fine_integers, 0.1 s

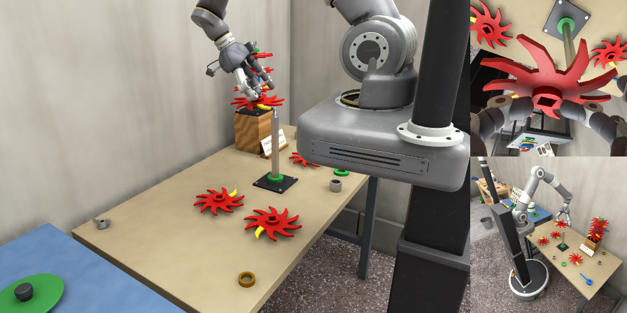R 446 -189 334, -46 -18 -87, 35 -94 1, 30, tips 0 -30 160, 30 95 176, 0 24 161, -30 97 176. Base. Camera -100 721 601, 53 -75 -41, -83 -56 -6
44573,-18938,33402,28991,5164,-7681,3038,0,-2993,15979,3034,9500,17572,0,2375,16069,-3034,9717,17564,0,0,0

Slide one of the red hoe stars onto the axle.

43222,-22908,33739,29330,4149,-7771,1541,0,-931,14823,3034,9594,17553,0,-584,14220,-3034,9680,17581,2,0,0
